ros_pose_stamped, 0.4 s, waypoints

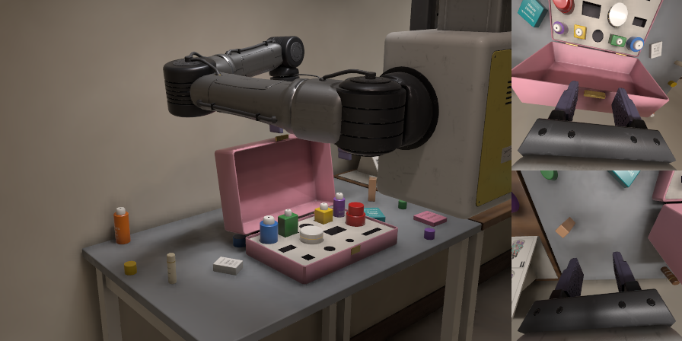R 526 -295 153, 1 0 -100, -15 99 0, 50. L 484 -9 282, -6 0 -100, 0 100 0, 56. Base. Camera -498 897 580, 74 -61 -29, -64 -77 -1
right_pose: {position: {x: 0.5255, y: -0.2946, z: 0.1532}, orientation: {x: -0.075, y: 0.997, z: 0.001, w: 0.003}}
right_gripper: {position: 0.0496}
left_pose: {position: {x: 0.4836, y: -0.0092, z: 0.2820}, orientation: {x: 0.000, y: -0.999, z: 0.000, w: 0.032}}
left_gripper: {position: 0.0557}
base: {forward: 0.0000, left: 0.0000, turn_left: 0.000}

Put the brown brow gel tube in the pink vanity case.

right_pose: {position: {x: 0.5253, y: -0.2948, z: 0.1530}, orientation: {x: -0.075, y: 0.997, z: 0.001, w: 0.003}}
left_pose: {position: {x: 0.4835, y: -0.0097, z: 0.2577}, orientation: {x: 0.000, y: -0.999, z: 0.000, w: 0.032}}
base: {forward: 0.0001, left: -0.0001, turn_left: 0.000}
